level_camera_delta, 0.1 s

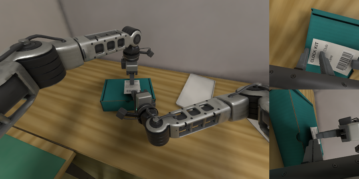R -2 331 329, -30 25 92, -1 -97 26, 0. L -14 335 433, 0 100 5, 5 5 -100, 28. Base. Head -4 43. Camera 1243, 0 68 73, 100 0 0

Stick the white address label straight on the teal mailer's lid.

R499499500499500500501 L500506500500500500500 B500500500
